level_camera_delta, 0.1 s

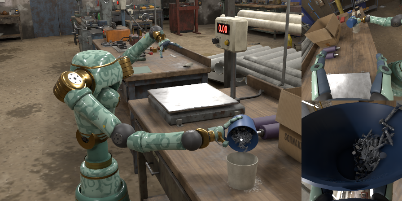R 275 472 1138, 96 -6 26, 3 99 14, 82, tips 0 -44 97, 0 49 96. L 78 284 1635, 36 42 -83, -91 34 -23, 83, tips 0 50 96, 0 -49 97. Camera 632, -1 30 95, 100 5 0

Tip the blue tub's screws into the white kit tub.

R499497498505500499485t500533500i500447495 L500500500500500500500
